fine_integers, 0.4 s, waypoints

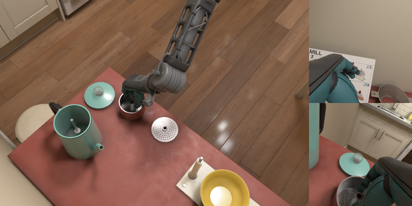R 389 -585 50, 18 1 -98, 1 -100 -1, 12, tips 15 28 125, 15 66 126, 6 44 74, -10 41 66. L 486 14 338, 23 -61 -76, -93 -38 2, 96, tips 15 12 123, 21 -106 124, 4 -106 125, -13 -107 122. Camera 705 -238 915, -37 -29 -88, -65 76 2
38936,-58516,4952,-31200,-79,-2821,1158,1475,2799,12460,1507,6558,12550,646,4357,7425,-1010,4064,6593,48571,1360,33806,21792,-14549,7819,9600,1501,1195,12310,2111,-10563,12425,396,-10616,12531,-1257,-10691,12154

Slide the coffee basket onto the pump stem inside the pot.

38932,-58568,5011,-31216,-81,-2833,617,1475,3400,12460,1508,6058,12551,641,4349,7426,-1011,4064,6583,48573,1363,33810,21789,-14544,7821,9600,1501,1195,12310,2111,-10562,12425,396,-10616,12531,-1257,-10691,12154
